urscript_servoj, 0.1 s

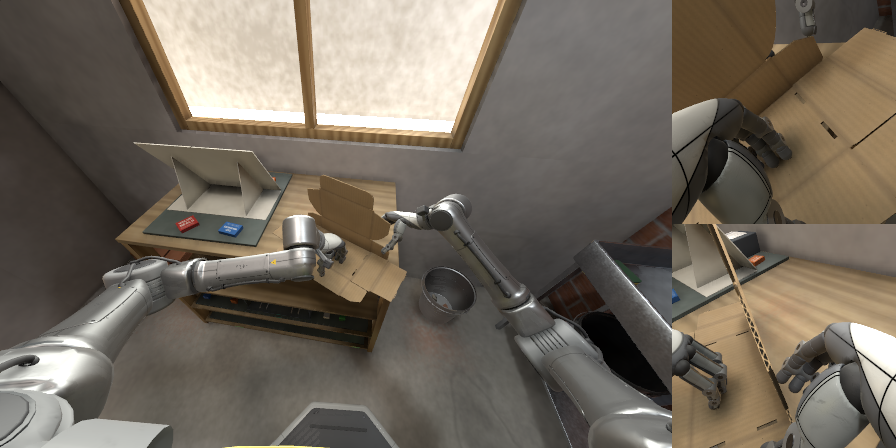R joints 29 32 -23 107 67 -74 36, 603 -102 857, -36 55 -75, 91 40 -14, 59, tips 12 13 134, 25 89 136, 7 88 135, -11 89 131. L joints 43 38 -65 120 32 -74 48, 542 42 802, -7 5 -100, -80 59 9, 62, tips 12 -11 134, 25 -89 136, 7 -90 135, -11 -92 131. Torso joints 694. Base. Head 3 45. Camera 135 4 1395, 71 4 -71, 6 -100 0
servoj([0.5070, 0.5644, -0.4000, 1.8758, 1.1610, -1.2914, 0.6275]) # right
rq_move(110) # right
set_thumb([0.012, 0.013, 0.134]) # right
set_index([0.025, 0.089, 0.136]) # right
set_middle([0.007, 0.088, 0.135]) # right
set_ring([-0.011, 0.089, 0.131]) # right
servoj([0.7533, 0.6693, -1.1264, 2.1027, 0.5559, -1.2903, 0.8348]) # left
rq_move(102) # left
set_thumb([0.012, -0.011, 0.134]) # left
set_index([0.025, -0.089, 0.136]) # left
set_middle([0.007, -0.090, 0.135]) # left
set_ring([-0.011, -0.092, 0.131]) # left
set_torso([0.694])
set_base([0.000, 0.000, 0.0000])
set_head([0.0580, 0.7807])

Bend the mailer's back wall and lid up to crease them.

servoj([0.4629, 0.5663, -0.4657, 2.0029, 0.9782, -1.2666, 0.6436]) # right
rq_move(115) # right
set_thumb([0.012, 0.014, 0.134]) # right
set_index([0.026, 0.086, 0.135]) # right
set_middle([0.006, 0.087, 0.135]) # right
servoj([0.7537, 0.6653, -1.1307, 2.0916, 0.5625, -1.2910, 0.8324]) # left
rq_move(92) # left
set_index([0.025, -0.095, 0.136]) # left
set_middle([0.007, -0.091, 0.136]) # left
set_ring([-0.011, -0.091, 0.131]) # left
set_base([0.000, 0.000, -0.0007])
